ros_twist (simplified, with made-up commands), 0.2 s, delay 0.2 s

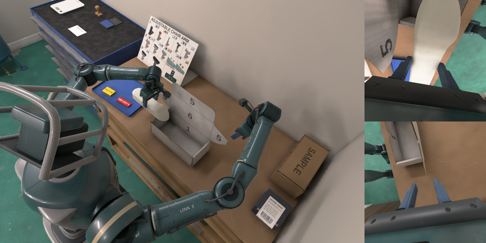R 602 -243 1079, 0 33 -94, 100 2 0, 40. L 512 210 970, -1 18 -98, -100 -2 1, 62. Base. Camera 43 -411 1845, 46 38 -80, 70 -71 5

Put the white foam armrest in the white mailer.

right_twist: {linear: {x: 0.000, y: 0.000, z: 0.000}, angular: {x: 0.00, y: 0.00, z: 0.00}}
right_gripper: {position: 0.040}
left_twist: {linear: {x: 0.016, y: -0.235, z: -0.009}, angular: {x: 0.00, y: 0.00, z: 0.00}}
left_gripper: {position: 0.060}
cmd_vel: {linear: {x: 0.000, y: 0.000}, angular: {z: 0.00}}
